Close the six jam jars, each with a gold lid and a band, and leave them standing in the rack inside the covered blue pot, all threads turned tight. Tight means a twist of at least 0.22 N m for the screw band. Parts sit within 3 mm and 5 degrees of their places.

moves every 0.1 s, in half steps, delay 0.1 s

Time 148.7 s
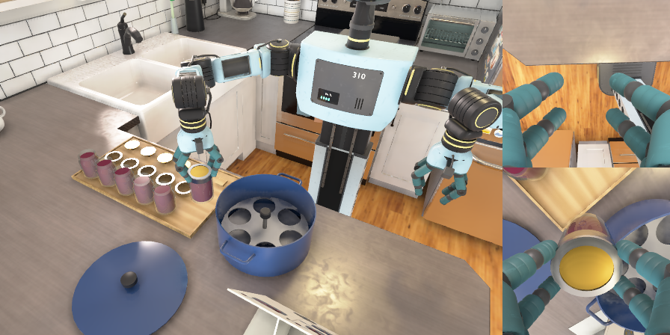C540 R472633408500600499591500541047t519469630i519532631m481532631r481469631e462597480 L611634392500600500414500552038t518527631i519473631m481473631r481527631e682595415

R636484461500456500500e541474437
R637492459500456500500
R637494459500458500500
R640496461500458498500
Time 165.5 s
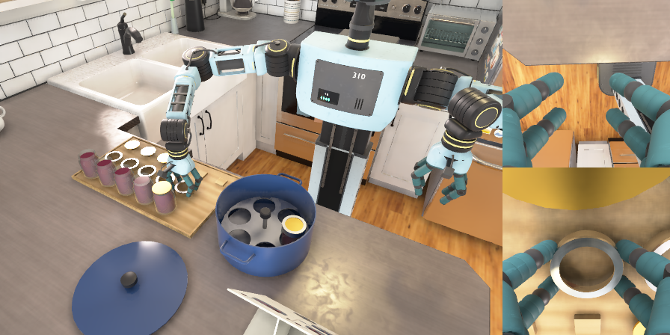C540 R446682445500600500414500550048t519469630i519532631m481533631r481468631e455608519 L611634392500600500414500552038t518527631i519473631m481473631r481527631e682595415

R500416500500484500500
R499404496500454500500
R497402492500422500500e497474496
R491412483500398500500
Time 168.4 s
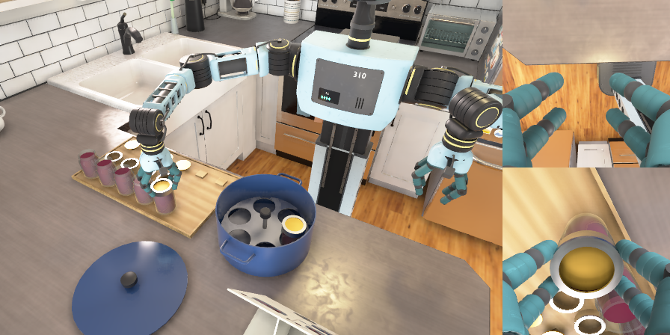C540 R435663425499600500405499469047t519469630i519532631m481532631r481468631e456606499 L611634392500600500414500552038t518527631i519473631m481473631r481527631e682594415

R500506502500646498500
R500506502500646500500
R500508502500646500500
R500506502500646500500
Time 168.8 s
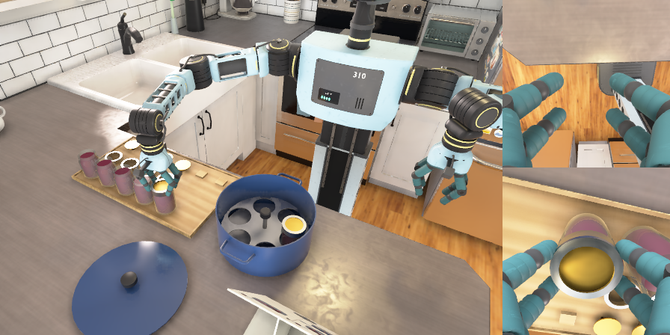C540 R435663425500600500408500539047t519469630i519532631m481532631r481468631e456606499 L611634392500600500414500552038t518527631i519473631m481473631r481527631e682595415

R500506502500646498500
R500506502500644498500
R500506502500644500500
R500508502500644500500
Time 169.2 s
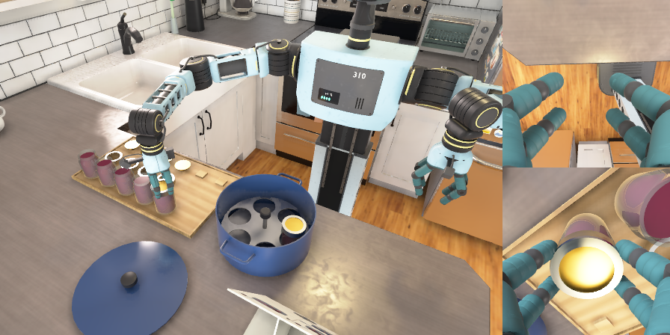C540 R435663425500600500475500597047t519469630i519532631m481532631r481468631e456607498 L611634392500600500414500552038t518527631i519473631m481473631r481527631e682595415

R500506502500646500500
R500506502498646500500
R500506502500646500500
R502506502500646500500
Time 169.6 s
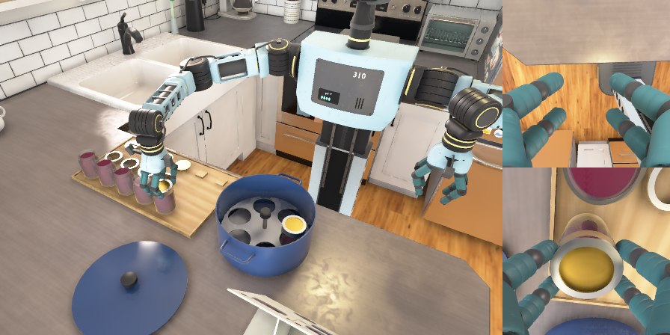C540 R435663425500600500553500585047t519469630i519532631m481532631r481468631e456608499 L611634392500600500414500552038t518527631i519473631m481473631r481527631e682595415

R502506502500646500500
R502506502500646500500
R502508502500644500500
R502506502500644500500t499513498i501476494m501477494r501522494
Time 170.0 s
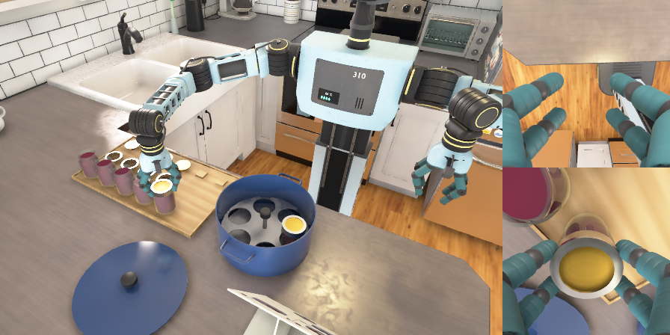C540 R435663425500600500596500528047t519469630i519532631m481532631r481468631e456609499 L611634392500600500414500552038t518527631i519473631m481473631r481527631e682595415

R502506502500644500500i501476494m501477494r501522494
R500506502500646500500i501476494m501477494r501522494
R500508502500646500500i501477494m501477494r501523494
R500508502500646500500
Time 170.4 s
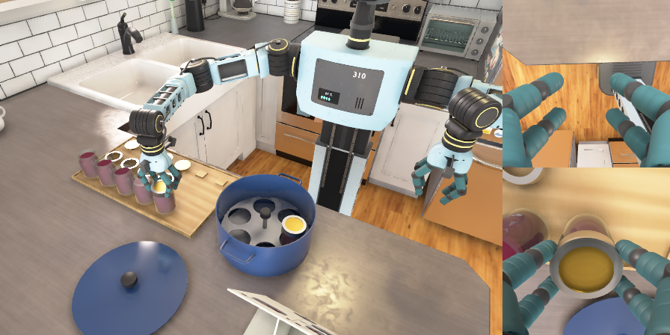C540 R435664425500600500581500441048t519468631i519532631m481532631r481468631e457610499 L611634392500600500414500552038t518527631i519473631m481473631r481527631e682595415

R500506502500646498500i501477494m501477494r501523494
R500506502500638498500i501477494m501477494r501523494
R500506502500600498500i501477494m501477494r501523494
R500506502500556500500i501477494m501477494r501523494
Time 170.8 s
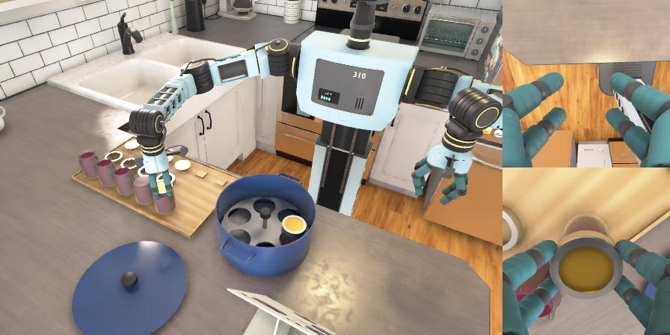C540 R435664425500600500519500402048t519468631i519532631m481532631r481468631e457611498 L611634392500600500414500552038t518527631i519473631m481473631r481527631e682595415

Ri501477494m501477494r501523494
Ri501477494m501477494r501523494
Ri501477494m501477494r501523494
Ri501477494m501477494r501523494
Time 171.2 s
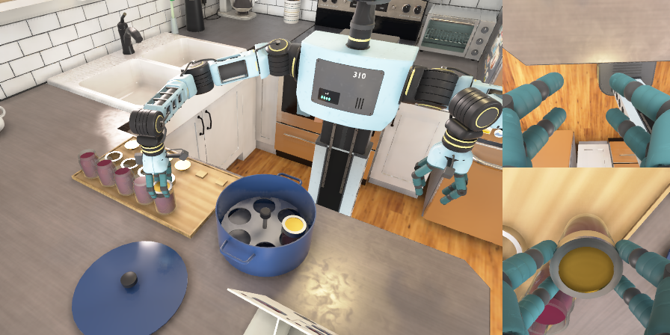C540 R435664425500600500509500400048t519468631i519532631m481532631r481468631e457611498 L611634392500600500414500552038t518527631i519473631m481473631r481527631e682595415

R500498502t500507499i501488498m501488498r501512498
R500494502t500499500i500499500m500499500r500499500
R500494502500492500500t500498500i500502500m500502500r500498500
R500494502500478500500t500496500i500504500m500504500r500496500
R502494502500446500500t500494500i500507500m500507500r500494500
R502496502500406500500t500494500i500507500m500507500r500494500
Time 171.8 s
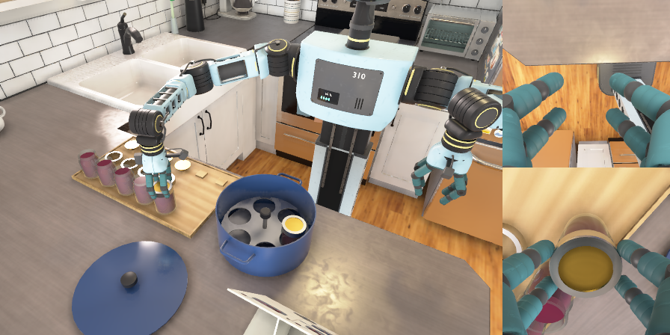C540 R435663425500600500516500401055t519464631i519535631m481535631r481464631e457611499 L611634392500600500414500552038t518527631i519473631m481473631r481527631e682595415

R502498502500372500500i500504500m500504500r500496500
R502500502500354500500t500499500
R500500502500348500500
R500500502500346500500
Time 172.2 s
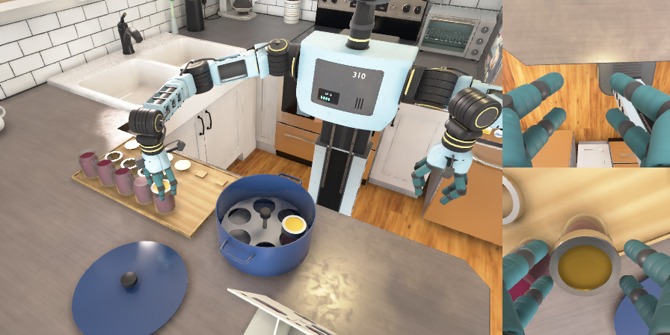C540 R435663425500600500568500427064t519460631i519540631m481540631r481460631e457610499 L611634392500600500414500551038t518527631i519473631m481473631r481527631e682595415

R500498502500346500500
R502498502500346500500
R502498502500344500500
R502498502498344500500
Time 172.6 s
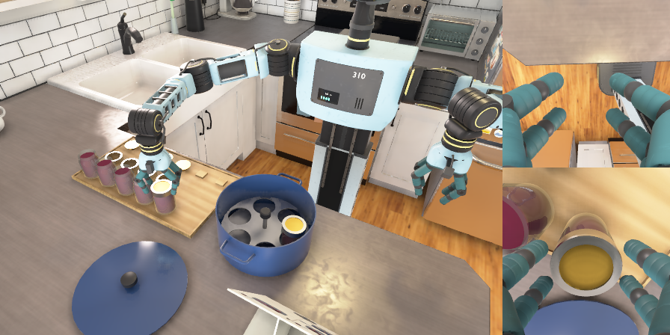C540 R435663425500600500600500506064t519460631i519540631m481540631r481460631e457610498 L611634392500600500414500552038t518527631i519473631m481473631r481527631e682595415

R502498502498344500500
R500498502498346500500
R500500502498346502500
R500500502498346502500
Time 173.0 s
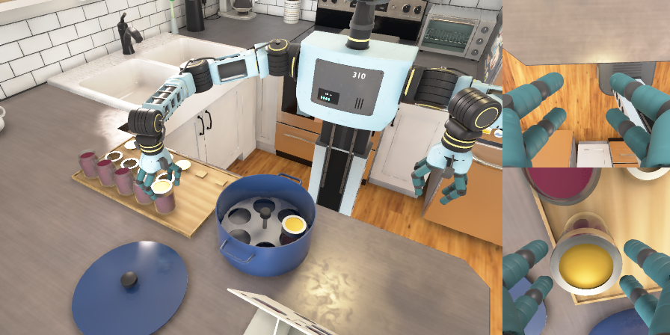C540 R435663425501600500550500587064t519460631i519540631m481540631r481460631e456609498 L611634392500600500414500552038t518527631i519473631m481473631r481527631e682595415

R503500504500346502500
R503498504500346500500
R503498504500344500500
R500498502500344500500
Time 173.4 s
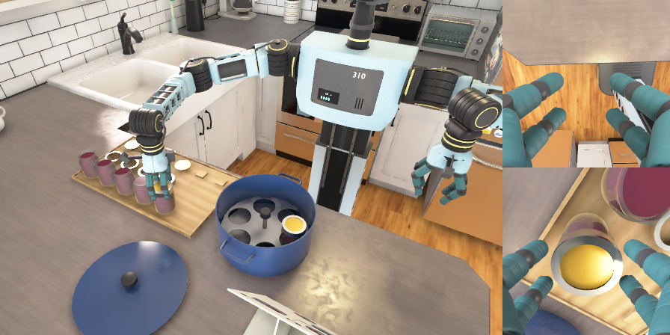C540 R435663425500600500465500594064t519460631i519540631m481540631r481460631e456609499 L611634392500600500414500552038t518527631i519473631m481473631r481527631e682595415

R500500502500346500500
R500498502500346500500e500490498
R502498502498372500500t500505500i500495500m500495500r500505500
R502498502498418500500
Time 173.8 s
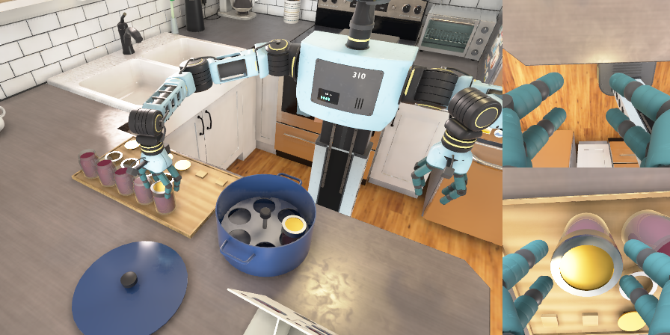C540 R435663425500600500410500543064t519460631i519540631m481540631r481460631e456608499 L611634392500600500414500552038t518527631i519473631m481473631r481527631e682595415

Rt500505500i500495500m500495500r500505500
Rt500505500i500495500m500495500r500505500
Rt500505500i500495500m500499500r500505500
Rt500505500i500499500r500505500
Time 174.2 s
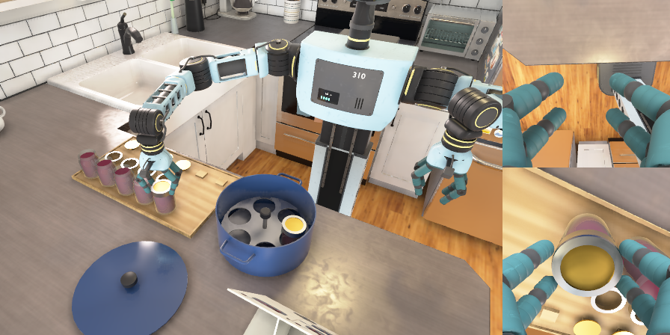C540 R435663425500600500400500508053t519466631i519535631m481535631r481465631e456607499 L611634392500600500414500552038t518527631i519473631m481473631r481527631e682595415

Rt499500500i500499500m500499500r500501500
Rt500511498i500482497m500481497r500517497
Rt500522494i500465489m500464489r500532490
Rt500530490i500455481m500455481r500543482
Rr500542481
hold
Rt499528490
hold
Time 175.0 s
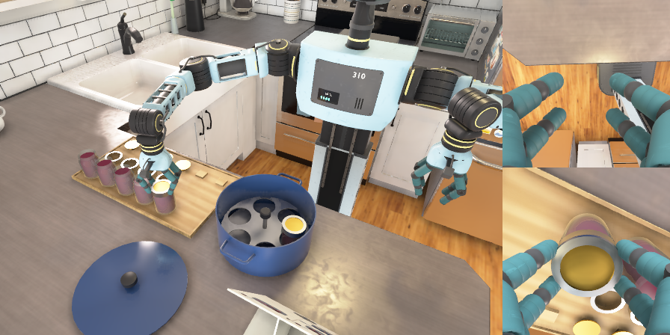C540 R435663425500600500400500509047t519469630i519533631m481533631r481469631e456607499 L611634392500600500414500552038t518527631i519473631m481473631r481527631e682595415

hold
R500502502500524500500
R500506502500568500500
R500512502500610500500
R500518502500634498500
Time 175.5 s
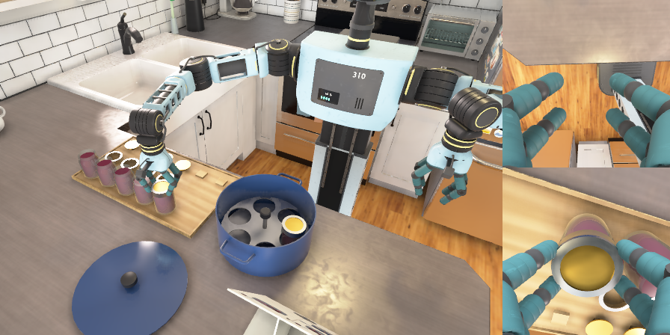C540 R435663425500600500407500537047t519469630i519533631m481533631r481469631e456608499 L611634392500600500414500551038t518527631i519473631m481473631r481527631e682595415

R500520502500644498500
R500522502500648498500
R500522502502648498500
R501524504502648498500
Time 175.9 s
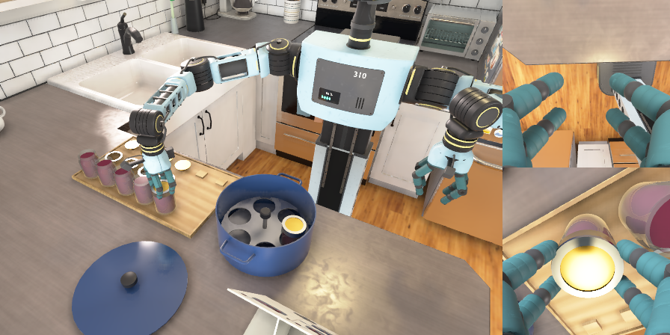C540 R435664425500600499454500589047t519469630i519533631m481533631r481469631e456609498 L611634392500600500414500552038t518527631i519473631m481473631r481527631e682594415

R501524504500648498500
R501524504500648500500
R501524504500640500500
R501524504500624498500
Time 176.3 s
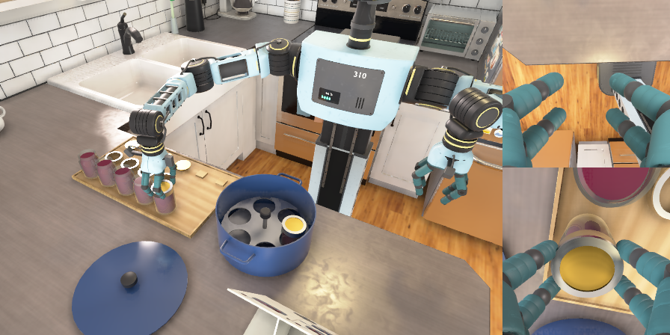C540 R435664425499600500544501590047t519469630i519532631m481532631r481469631e457610498 L611634392500600500414500552038t518527631i519473631m481473631r481527631e682594415

R500524502500610498500
R500524502500600498500
R502524502502598498500
R500526502502596500500
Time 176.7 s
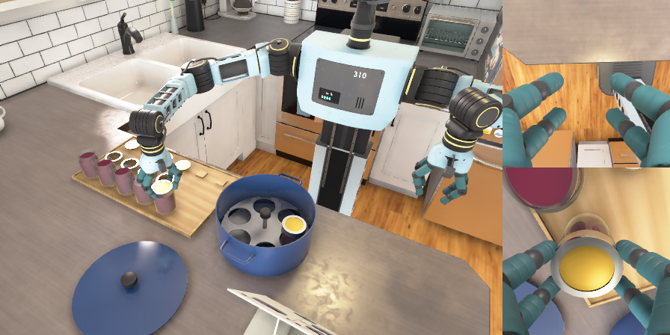C540 R435664425500600499587500549047t519469630i519532631m481532631r481469631e457610498 L611634392500600500414500552038t518527631i519473631m481473631r481527631e682594415

R498526502502598500500
R496526501502598500500
R496526501500588500500
R494526503500568500500
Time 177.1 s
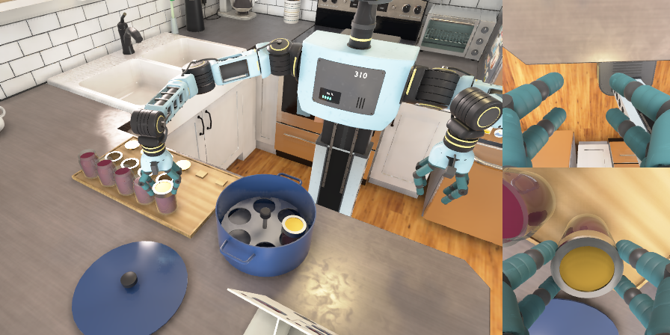C540 R436664425500600500600500498047t519469630i519532631m481533631r481469631e457611498 L612634392500600500414500551038t518527631i519473631m481473631r481527631e682594415

R494526503500550500500
R494526503502540500500
R496504499500488500500
hold
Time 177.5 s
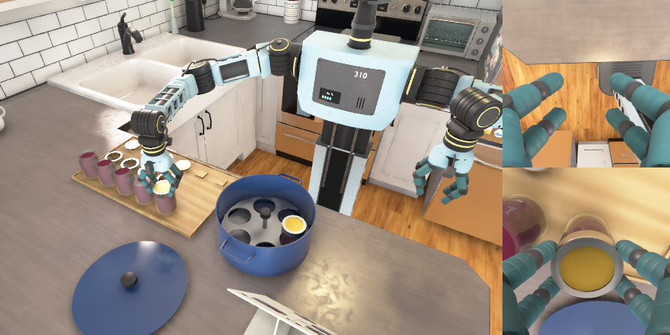C540 R435664425500600499598500479047t519469630i519532631m481533631r481469631e457611498 L611634392500600500414500551038t518527631i519473631m481473631r481527631e682594415

hold
hold
hold
hold
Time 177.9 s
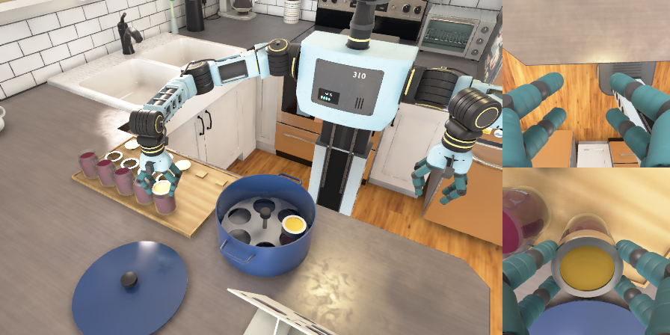C540 R435664425500600499599500488047t519469630i519532631m481533631r481469631e457611498 L611634392500600500414500552038t518527631i519473631m481473631r481527631e682595415

R500486502
R506466499500498500500
R523436488
R547412477500496500500
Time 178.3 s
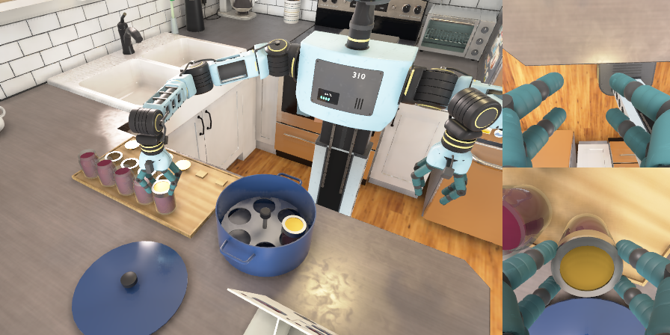C540 R435660424500600499599500489047t519469630i519532631m481533631r481469631e457610498 L610634392500600500414500551038t518527631i519473631m481473631r481527631e682595415

R573400463
R592402452500496500500
R603408444500494500500
R606414441500494500500
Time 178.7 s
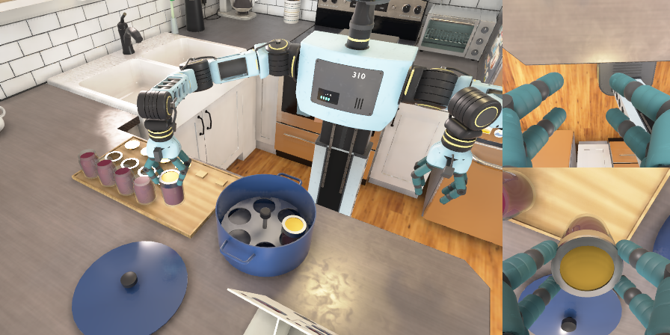C540 R448645416500600499600500491047t519469630i519532631m481533631r481469631e458606491 L611634392500600500414500551038t518527631i519473631m481473631r481527631e682595415

R610420439500494500500e525458427
R612426439500494500500e530442431 Le500500498
R618442438500494500500e536448430
R622460435500494500500e545458422
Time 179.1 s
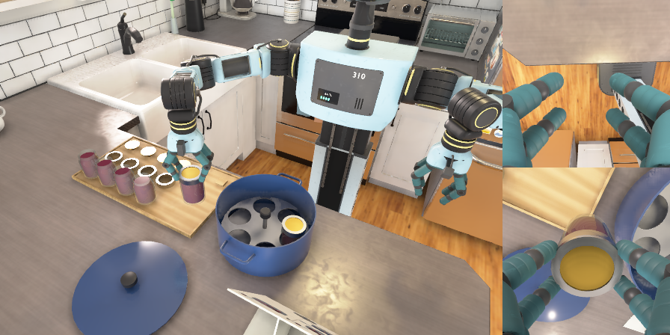C540 R464634407500600499600500494047t519469630i519532631m481533631r481469631e461601483 L611634392500600500414500552038t518527631i519473631m481473631r481527631e682595415

R625476431500494498500e553462421
R627486428
R627492428498494498500
R627494430
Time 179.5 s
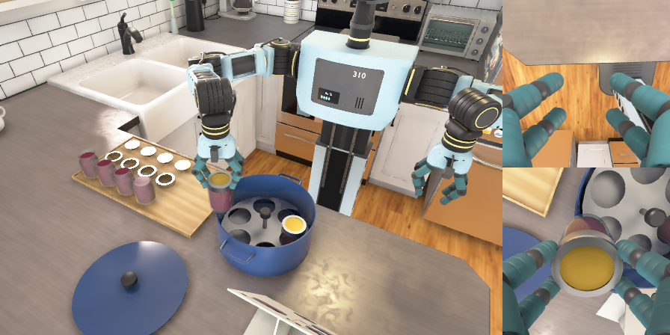C540 R484630395500600500600500497047t519469630i519532631m481533631r481469631e469594470 L611634392500600500414500551038t518527631i519473631m481473631r481527631e682594415

R623494433498494500500
R616496438
R597496449498496500500
R573496461
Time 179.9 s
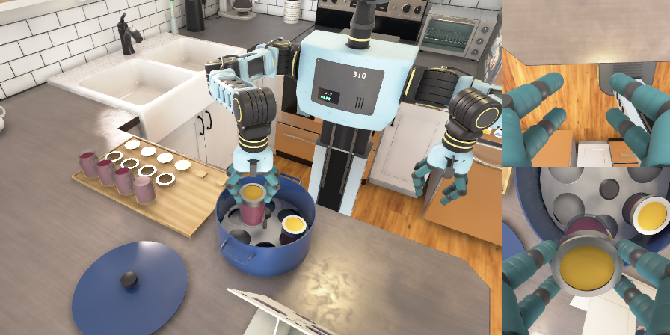C540 R504630384500600500600500500047t519469630i519532631m481533631r481469631e482592457 L611634392500600500414500551038t518527631i519473631m481473631r481527631e682594415

R543496477
hold
hold
hold
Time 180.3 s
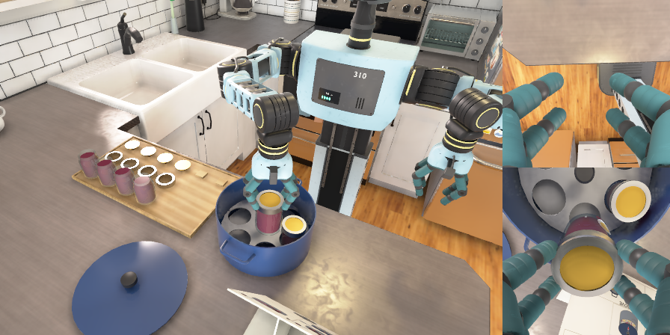C540 R512630379500600499600500500047t519469630i519532631m481533631r481469631e491591452 L611634392500600500414500552038t518527631i519473631m481473631r481527631e682594415

hold
hold
hold
hold
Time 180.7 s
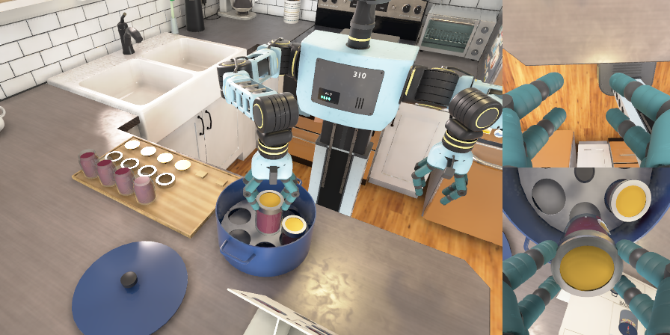C540 R512630379500600499600500501047t519469630i519532631m481533631r481469631e491591452 L611634392500600500414500551038t518527631i519473631m481473631r481527631e682594415

R497496507
hold
hold
hold
hold
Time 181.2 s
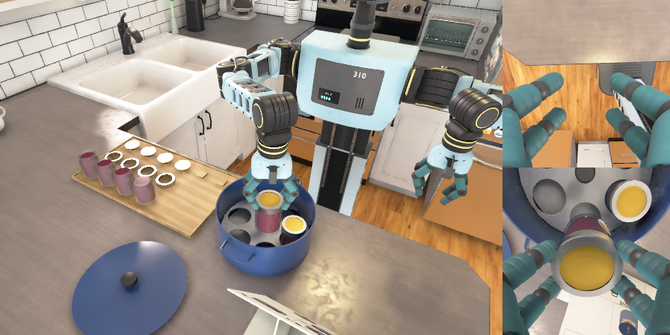C540 R511630379500600499600500501047t519469630i519532631m481533631r481469631e490591452 L611634392500600500414500552038t518527631i519473631m481473631r481527631e682594415

R499516504500498500500
R498538502
R496566503
R496588501
R496598503
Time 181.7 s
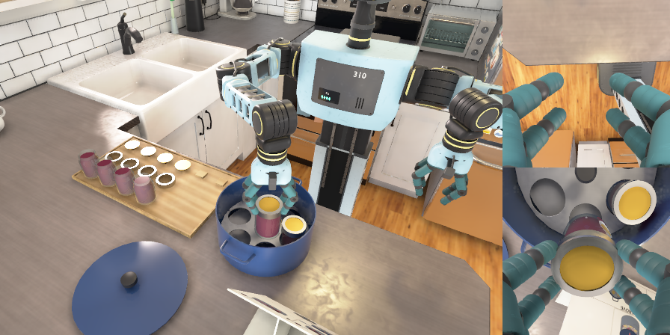C540 R511637379500600499600500501047t519469630i519532631m481533631r481469631e489595452 L611634392500600500414500551038t518527631i519473631m481473631r481527631e682594415

R499598504
R499580504
R501562504498500498500
R501546504
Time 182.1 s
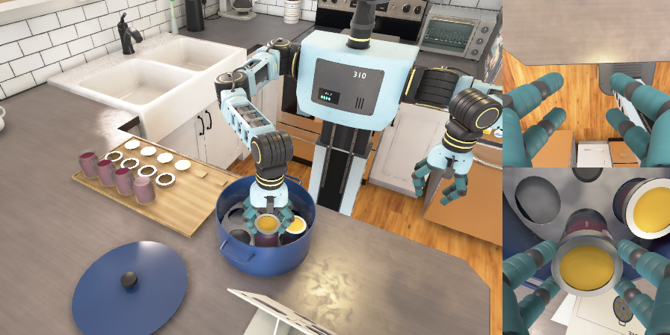C540 R511653379500600499600500501047t519469630i519532631m481533631r481469631e488602453 L611634392500600500414500552038t518527631i519473631m481473631r481527631e682594415

R501540504
R501536504
R499534504
R499522504
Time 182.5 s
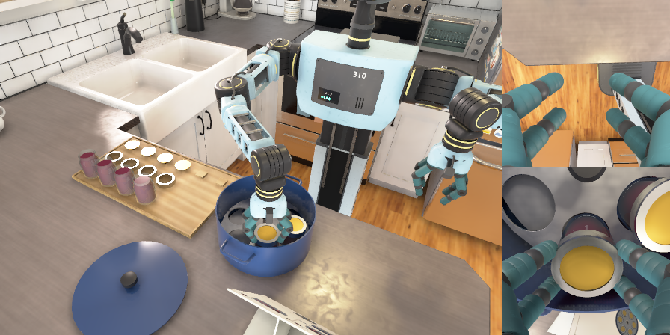C540 R511660379500600499600500501047t519469630i519532631m481533631r481469631e488605453 L611634392500600500414500551038t518527631i519473631m481473631r481527631e682594415

R499510504
hold
hold
R501500504t500521494i500467488m500467488r500533488
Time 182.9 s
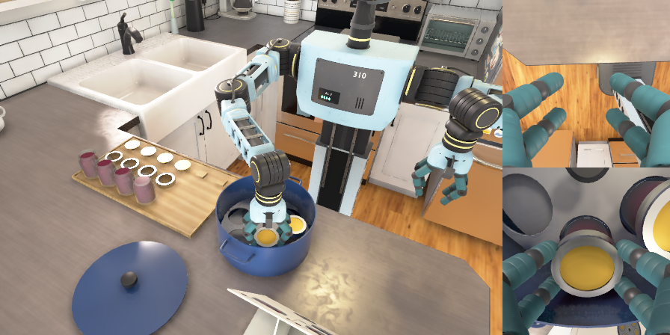C540 R511662379500600499600500501047t519469630i519533631m481533631r481469631e488606453 L611634392500600500414500552038t518527631i519473631m481473631r481527631e682594415

Rt500507499i500488498m500488498r500512498
Rt500499500i500501500m500501500r500499500
Rt500497500i500503500m500503500r500497500
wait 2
R499496504t500499500m500501500r500499500
R499482504
R497462507500496500500
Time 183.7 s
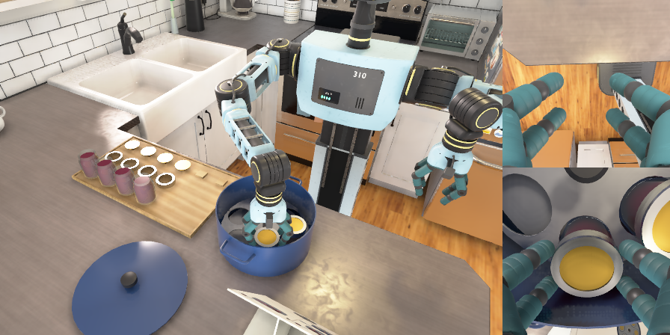C540 R511662379500600499600500501054t519466630i519536631m481536631r481465631e488606453 L611634392500600500414500552038t518527631i519473631m481473631r481527631e682594415

R490440516500482500500
R478430532500462500500m500499500
R456444559500442500500t499499501r500499500
R434468587500428502500
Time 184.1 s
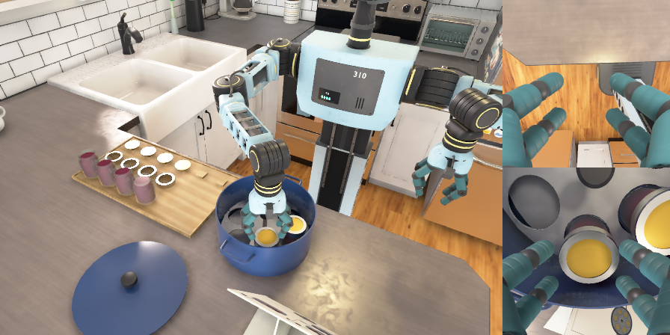C540 R509653381500600498599500514054t519465630i519536631m481536631r481465631e483602456 L611634392500600500414500552038t518527631i519473631m481473631r481527631e682594415

R419488607502422502500
R414496616502418502500
R415500618502416500500m500501500
R415500618502416500500
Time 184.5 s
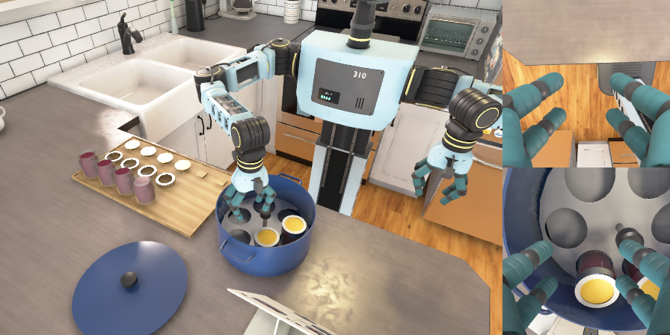C540 R498651395500600498587501550055t518464631i519536631m481536631r481464631e471602468 L611634392500600500414500552038t518527631i519473631m481473631r481527631e682594415

R414500616504416499500
R414500616504416501500t500501500i500499500m500499500r500501500
R414504616504416501500t500505500i500492500m500492500r500508500
R415508618502416502500t500501500i500499500m500499500r500501500
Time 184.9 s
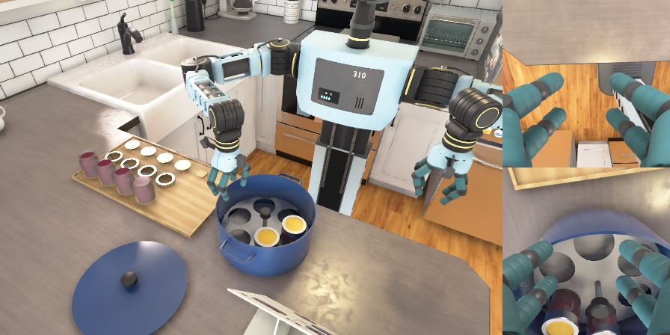C540 R483651416500600498549501587055t518465631i519535631m481536631r481465631e457602492 L611634392500600500414500551038t518527631i519473631m481473631r481527631e682594415

R414516616502416502500t500507499i500490499m500490499r500510499
R416524616502416500500t500499500i500502500m500501500r500498500
R418534614502416500500
R418540612502418500500
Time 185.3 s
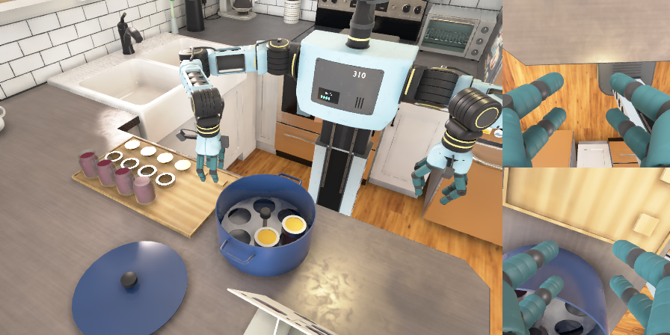C540 R471653432500600499510501599044t518469630i519529630m481530631r481471630e455602508 L611634392500600500414500552038t518527631i519473631m481473631r481527631e682594415

R419544609502418502500
R419546609500418502500
R421546609500416502500
R421546609500416502500
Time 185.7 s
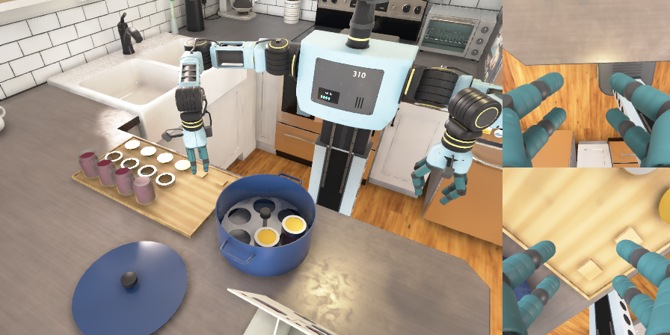C540 R457660450500600499464501593051t518466631i519534631m481533631r481467631e456601527 L611634392500600500414500552038t518527631i519473631m481473631r481527631e682594415

R425544604500420502500
R428540598500424502500
R440534582502438502500e522492549
R455524561502452502500e515496534
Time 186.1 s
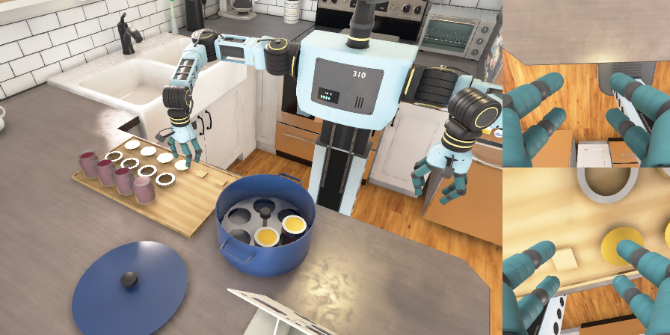C540 R444668467500600499426501568051t518466631i519534631m481533631r481467631e461599541 L611634392500600500414500552038t518527631i519473631m481473631r481527631e682594415

R473514538500472502500e509500519
R489504518500486500500e503500510
Re502500502
hold
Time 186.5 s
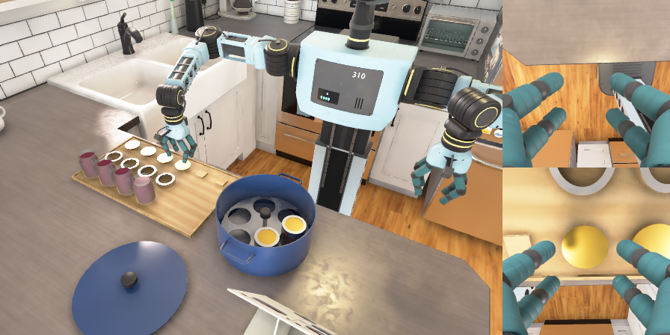C540 R438671475500600500413500550051t518466631i519534631m481533631r481467631e463598546 L611634392500600500414500552038t518527631i519473631m481473631r481527631e682595415

R502500502
hold
R502508502
R504522501
R506538501
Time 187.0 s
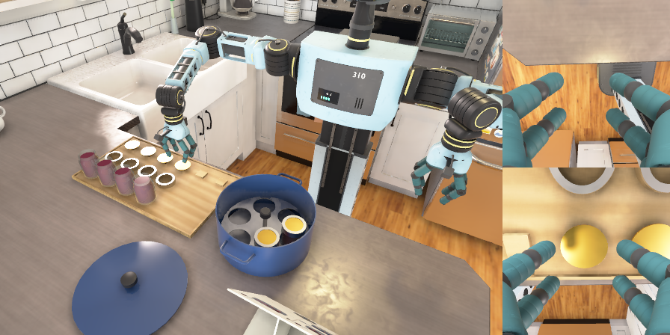C540 R438672475500600500413500550051t518466631i519534631m481533631r481467631e463598545 L611634392500600500414500552038t518527631i519473631m481473631r481527631e682595415

R506550501
R504550501
R502542502
R502530502500500502500
